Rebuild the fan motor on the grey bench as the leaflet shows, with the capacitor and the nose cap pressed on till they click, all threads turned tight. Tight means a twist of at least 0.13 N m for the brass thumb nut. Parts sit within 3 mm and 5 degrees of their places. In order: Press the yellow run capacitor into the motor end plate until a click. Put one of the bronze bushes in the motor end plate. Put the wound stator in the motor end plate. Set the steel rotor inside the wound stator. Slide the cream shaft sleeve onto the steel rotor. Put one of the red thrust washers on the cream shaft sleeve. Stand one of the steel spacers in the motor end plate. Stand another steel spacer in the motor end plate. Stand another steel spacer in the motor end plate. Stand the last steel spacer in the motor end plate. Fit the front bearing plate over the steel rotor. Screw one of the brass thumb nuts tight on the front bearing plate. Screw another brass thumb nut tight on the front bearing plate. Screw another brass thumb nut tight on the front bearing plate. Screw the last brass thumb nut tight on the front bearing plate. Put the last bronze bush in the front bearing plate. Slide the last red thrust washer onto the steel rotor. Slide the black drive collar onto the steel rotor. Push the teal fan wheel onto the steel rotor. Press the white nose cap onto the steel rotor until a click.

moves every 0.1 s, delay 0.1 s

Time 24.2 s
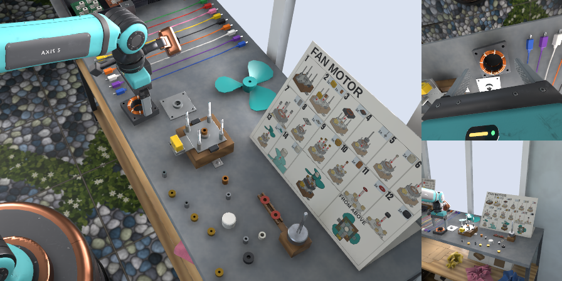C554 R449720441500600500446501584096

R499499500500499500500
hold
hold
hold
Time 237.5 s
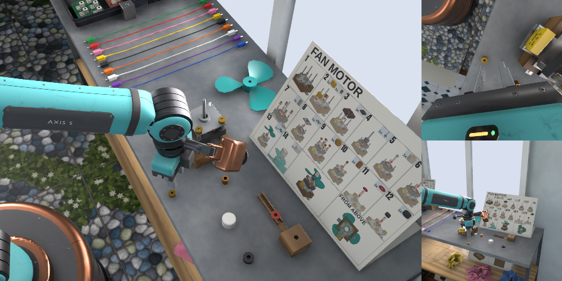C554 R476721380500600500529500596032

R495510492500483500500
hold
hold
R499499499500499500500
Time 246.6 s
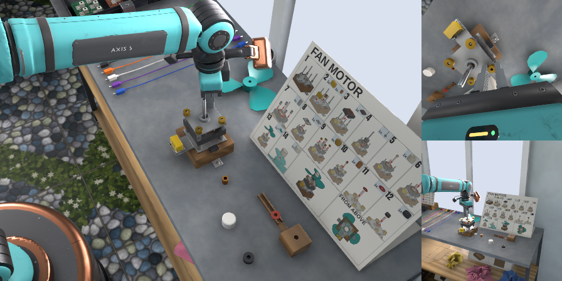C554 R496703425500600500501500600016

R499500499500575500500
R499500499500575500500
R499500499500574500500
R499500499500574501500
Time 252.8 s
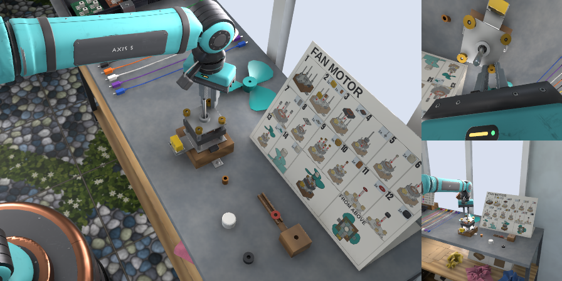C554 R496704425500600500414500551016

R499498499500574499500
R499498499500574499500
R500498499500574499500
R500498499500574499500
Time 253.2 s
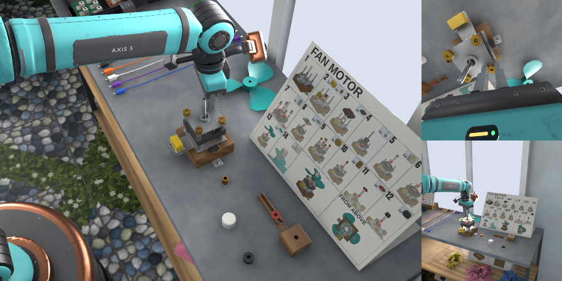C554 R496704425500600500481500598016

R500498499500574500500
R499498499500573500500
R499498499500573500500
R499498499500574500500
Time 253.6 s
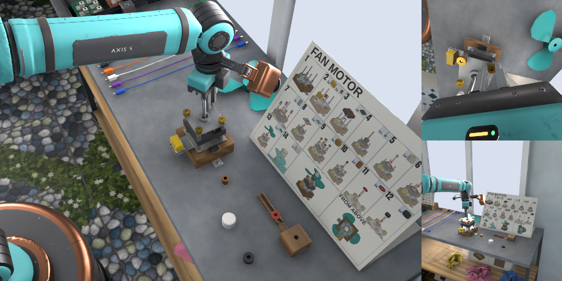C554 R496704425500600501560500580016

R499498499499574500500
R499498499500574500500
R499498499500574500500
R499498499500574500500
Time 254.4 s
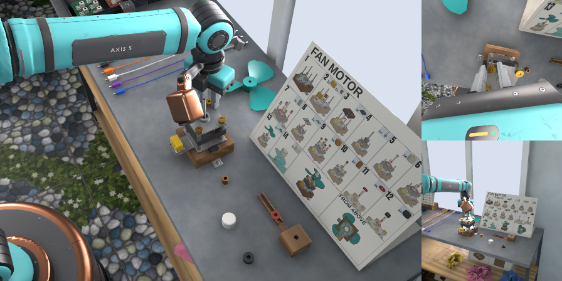C554 R496703425501600500575499434026

hold
R500499499500498500500
R500499499500477500500
R499499500500454500500
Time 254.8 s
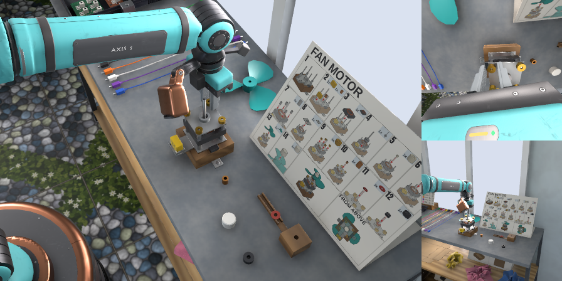C554 R497703424500600500568500427025

R499499500500436500500
R499499500500428500500
R499499499500426500500
R499499499500426500500
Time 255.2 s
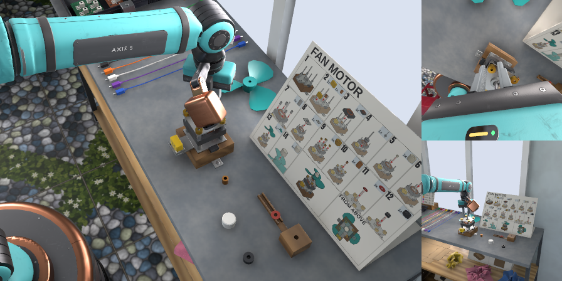C554 R497703425500600500598500482025

R499499499500426500500
R499498499500426499500
R499498499501426499500
R499498499501426499500
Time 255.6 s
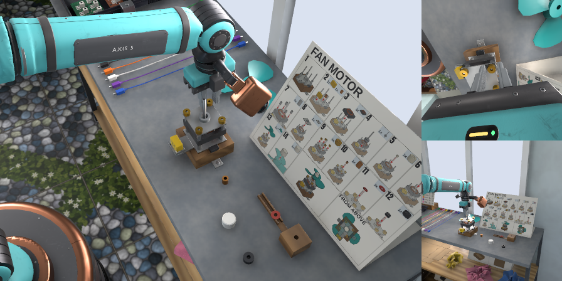C554 R496703425500600499579501561025

R499499499501426500500
R500499499500426500500
R500499499500426500500
R499499499500427500500
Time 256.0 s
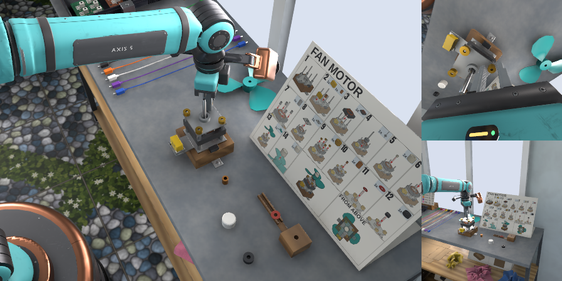C554 R497703425500600500497500600025

R499499499501427500500
R499499499501427500500
R499498499501426500500
R499498500500426500500
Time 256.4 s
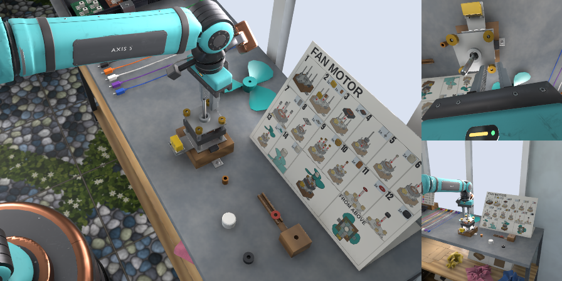C554 R496704424500600500431500573025

R499498500500426500500
R500499500500426500500
R500499499500426500500
R500499499500426501500
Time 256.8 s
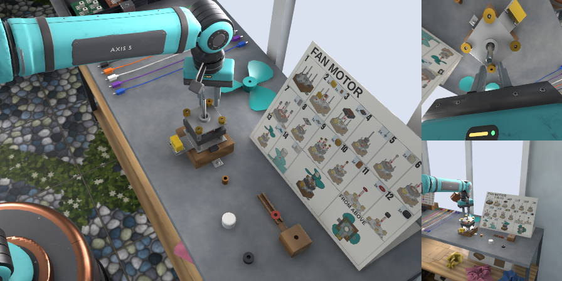C554 R496703425501600500400501497025

R499499499500426501500
R499499499500426501500
R499499499500427500500
R499498499500427500500
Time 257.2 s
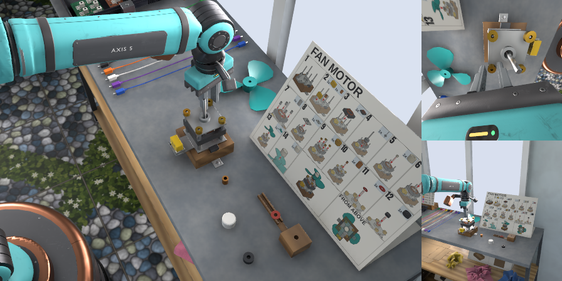C554 R496703425500600500435500424025

R499498499499427500500
R499498499499430500500
R499499500499449500500
R500499500500472500500
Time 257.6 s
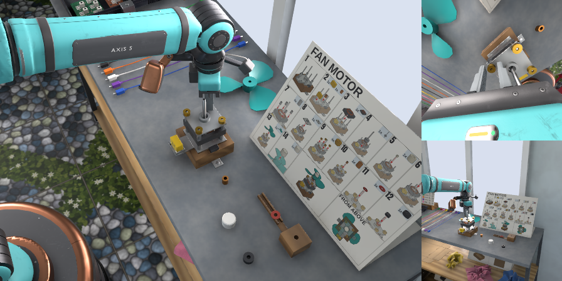C554 R496703424500600500510500401025

hold
R500499499500498500475
R499499499
hold
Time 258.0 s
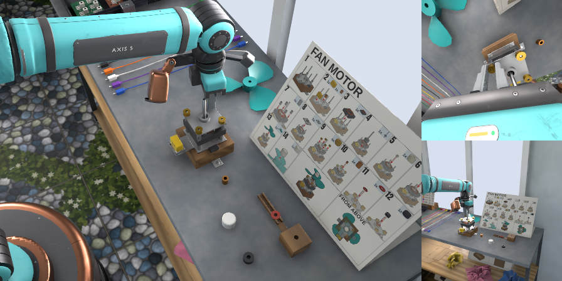C554 R497703425500600500526500403016

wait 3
R499499499500523500500
R499499499500547500500
R499499499500566500500
R499499499500572500500
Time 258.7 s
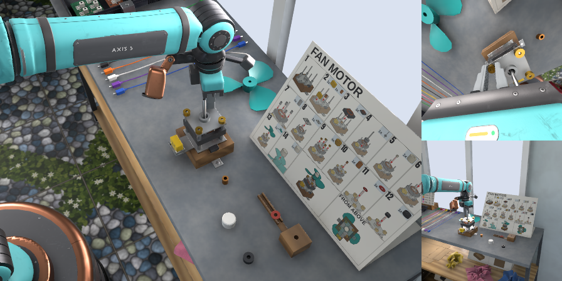C554 R497703425500600500507500400016

R499499499500573500500
R499499500500574500500
R499499500501574500500
R499499500501574499500
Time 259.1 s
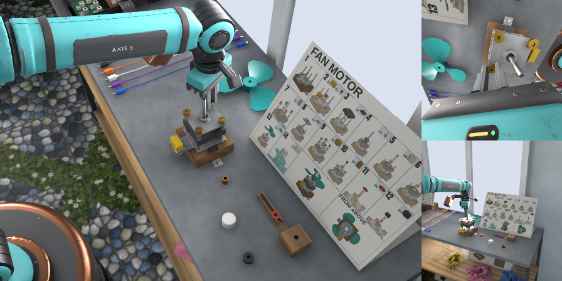C554 R497703424500600499432499427016

R499499500501574499500
R499499500500574499500
R499499500500574499500
R499499500500574499500
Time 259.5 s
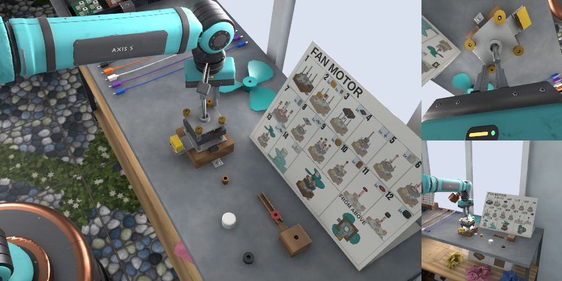C554 R496703424500600500401500512016

R499499500501574499500
R500499500501573499500
R500498500500573499500
R500498500500573499500
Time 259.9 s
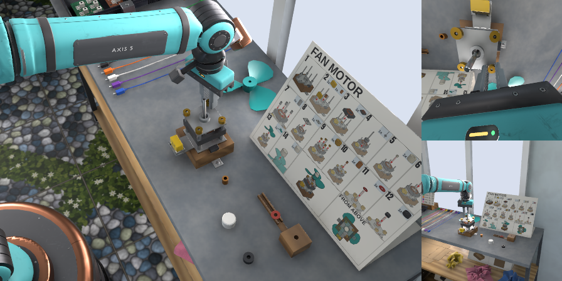C554 R496703424499600500434500576016

R500498500500574499500
R500498500500574499500
R500498499500574499500
R500498499500574500500
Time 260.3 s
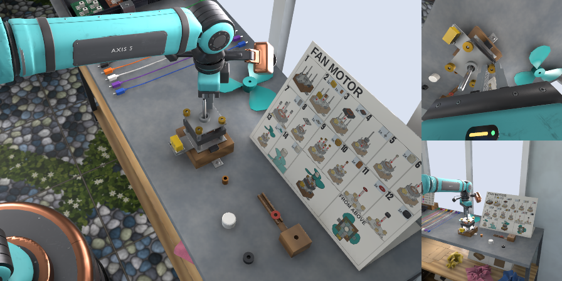C554 R496703425500600500522500598016

R500498499500574500500
R500498499499574500500
R500498499499574500500
R500498499499574500500
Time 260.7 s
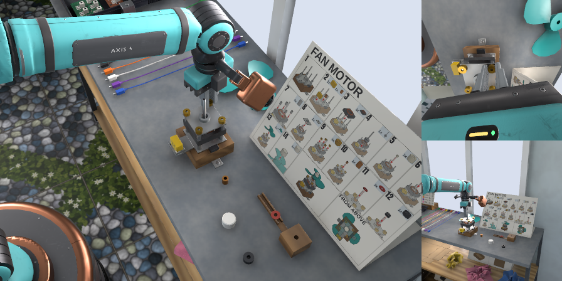C554 R496704425500600501582500558016

R499498499500574500500
R499498499500574500500
R499498499500574500500
R499498499500570500510
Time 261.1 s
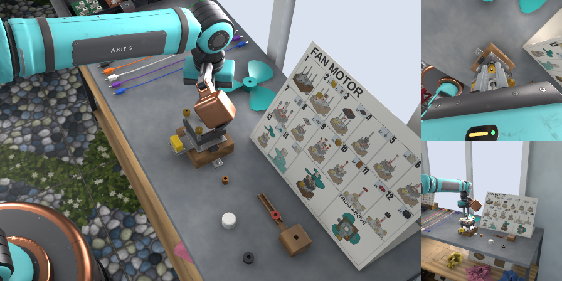C554 R497704425501600500595499468016

R499498499500550501509
R499498499500528501500
hold
R500499499500498500500
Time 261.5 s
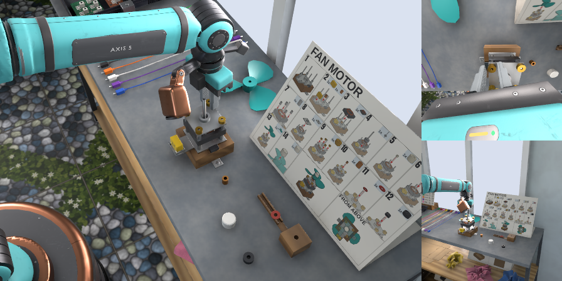C554 R496703425500600500565500424025

R499499499500476500500
R499499499500453500500
R499499499500436500500
R499499499500429500500
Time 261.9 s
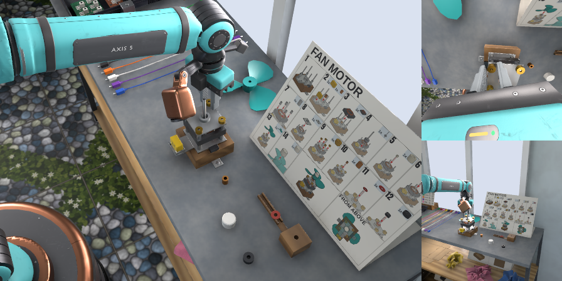C554 R496703425500600500583500445025

R499499499500427500500
R499499499500426500500
R499499500500426499500
R499498500501426499500
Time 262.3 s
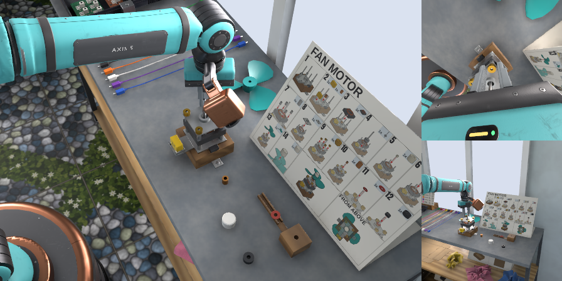C554 R496703424499600500599501513025

R499498500501426499500
R499498499500426500500
R500499499500426500500
R500499499500426500500
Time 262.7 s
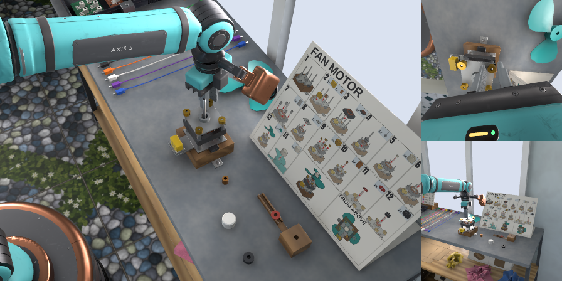C554 R496703425500600500556500583025

R500499499501426500500
R499499499501426500500
R499499499501426500500
R499499499500427500500
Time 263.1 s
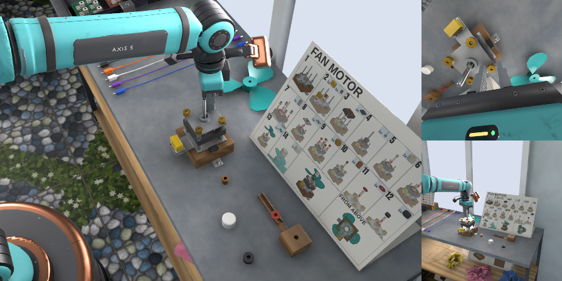C554 R497703425500600500476500597025

R499498499500427500500
R499498499500427500500
R499498499500426500500
R499499499500426500500
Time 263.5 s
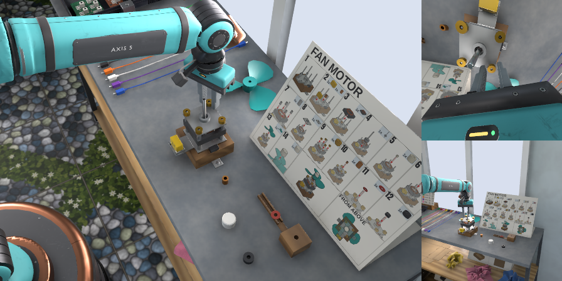C554 R496703425500600500408501539025

R500499499500426501500
R500499499500426501500
R500499499500426501500
R499499500500426500500
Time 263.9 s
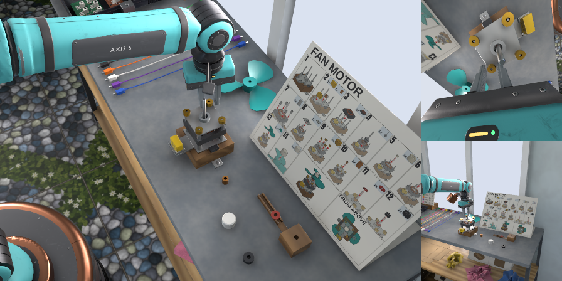C554 R497703424500600500406500467025

R499499500500426500500
R499498500500426500500
R499498499499427500500
R499498499499430500500
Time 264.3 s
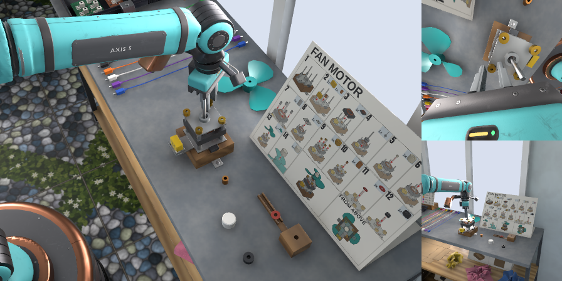C554 R496703425500600501472501404025

R499499499499450500500
R499499499500472500500
hold
R499499499500498500475
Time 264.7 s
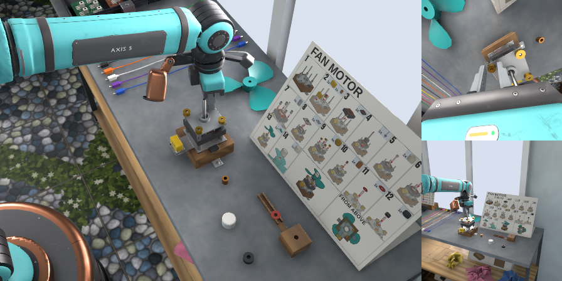C554 R496703425500600500525500403025

hold
hold
hold
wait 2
R500499499500523500500
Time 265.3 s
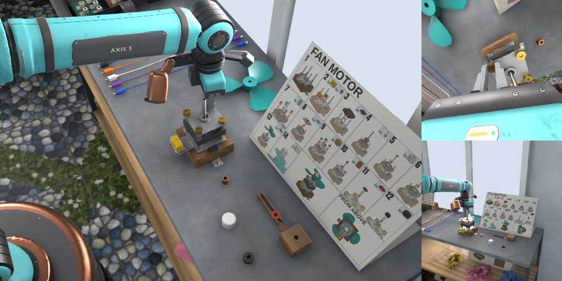C554 R496703425500600500526500403016

R500499499500547500500
R500499499500566500500
R500499499500572500500
R500499499500574500500
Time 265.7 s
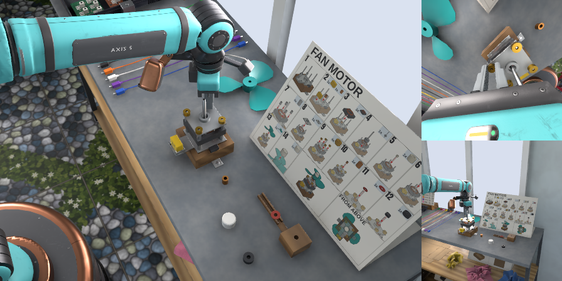C554 R496703425500600500487500401016

R500499499500574500500
R500499499501574500500
R500499499501574499500
R499499499500574499500
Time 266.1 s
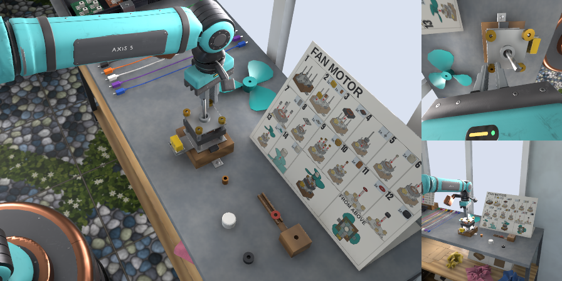C554 R496703425499600500418499442016

R499499499500575499500
R499499499500574499500
R499499499500574499500
R499498499500574499500
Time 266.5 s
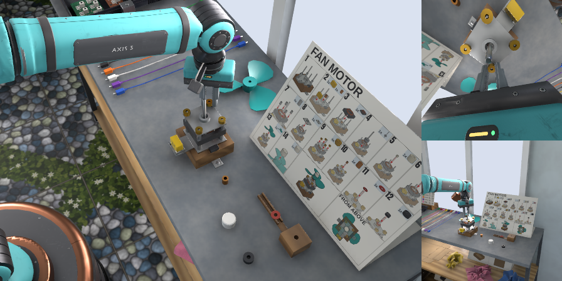C554 R496703425499600500403500523016

R499498499500574499500
R499498499500574499500
R499498499500574499500
R499498499500574500500
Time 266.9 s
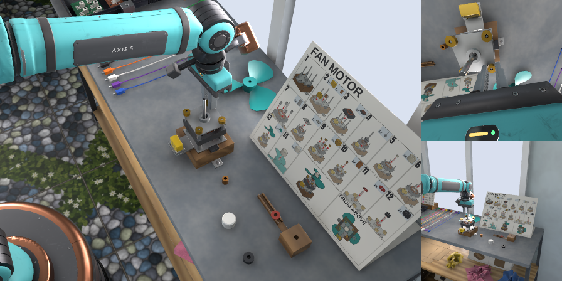C554 R497703425500600500461500592016

R499498499500573500500
R499498499500573500500
R499498499500573500500
R499498499500574500500
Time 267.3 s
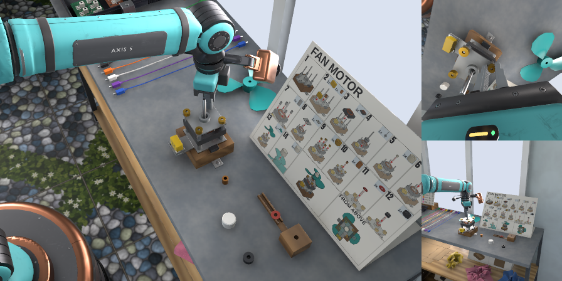C554 R497703425500600501532499595016

R499498499500574500500
R499498500500574500500
R499498500500574501500
R499498500500574501500
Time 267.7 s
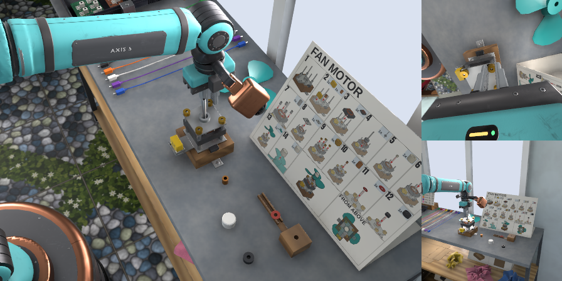C554 R497704424501600500592499540016

R499498500500574501500
R499498500500574501500
R499498500500570500510
R499498500500550500509
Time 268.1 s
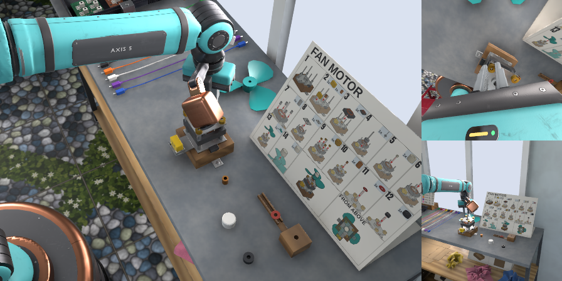C554 R496704424500600500591499458016

R499498499500528500500
R500499499
R500499499501498501500
R500499499501477501500
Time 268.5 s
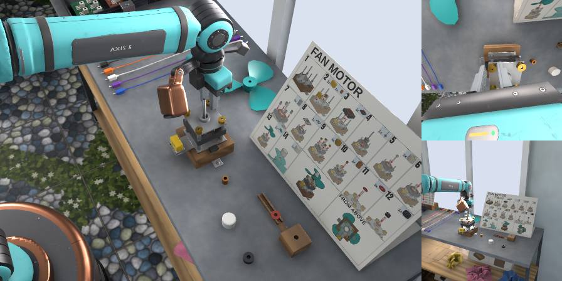C554 R496703425501600499564499423025

R499499499500454500500
R499499499500436500500
R499499499500428500500
R499499499500426500500
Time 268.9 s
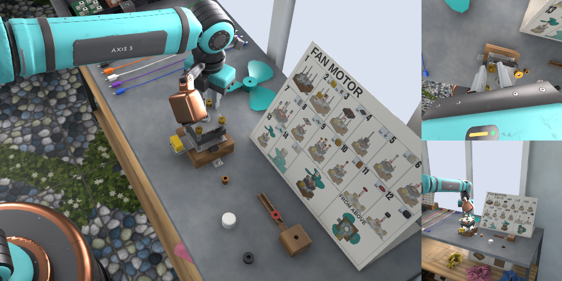C554 R497703425500600500588500453025

R499499499500426499500
R499499500500426499500
R499498500500426499500
R499498500500426500500
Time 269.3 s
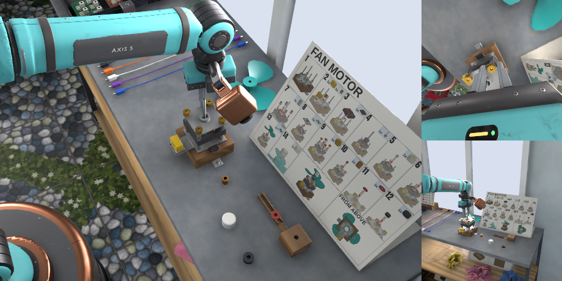C554 R496703424500600500594500534025

R499499499500426500500
R499499499500426500500
R499499499501426500500
R499498499501426500500
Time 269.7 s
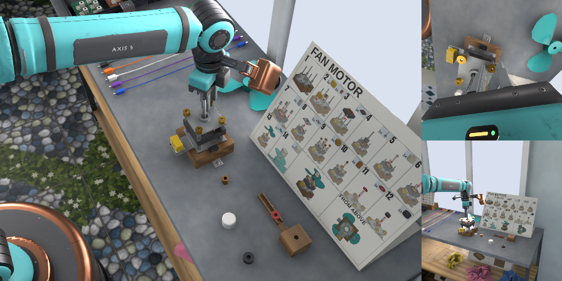C554 R496703425500600499538501593025

R499498499501427500500
R500499499501427500500
R500499499501427500500
R500499499500426500500
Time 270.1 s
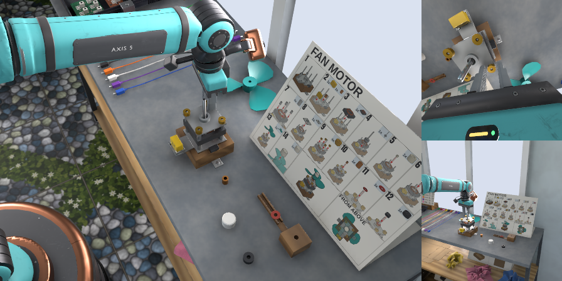C554 R496703425500600500457500590025

R499499499500426500500
R499499499500426500500
R499499499500426500500
R499498499500426500500
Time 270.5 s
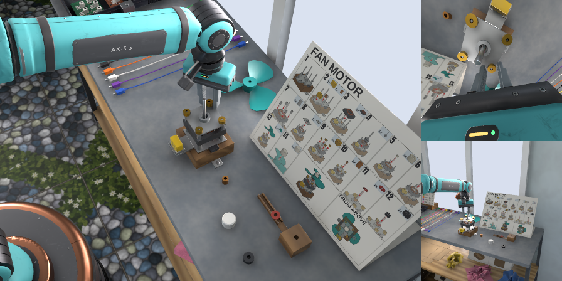C554 R496703425500600500404501528025

R499498499500426501500
R499498500500426501500
R500499500500427501500
R500499500500427500500
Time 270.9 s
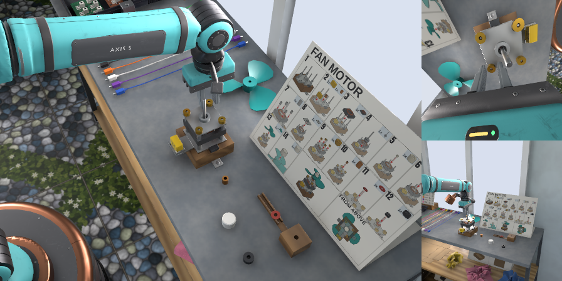C554 R496703424500600500415500448025

R499499499500427500500
R499499499500426500500
R499499499499430500500
R500499499499449500500
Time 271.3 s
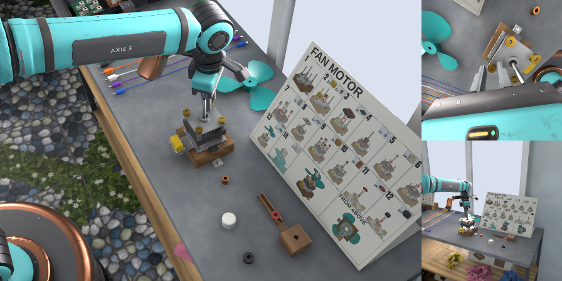C554 R496703425500600501491501400025

R499499499499472500500
hold
R499498499500498500475
hold
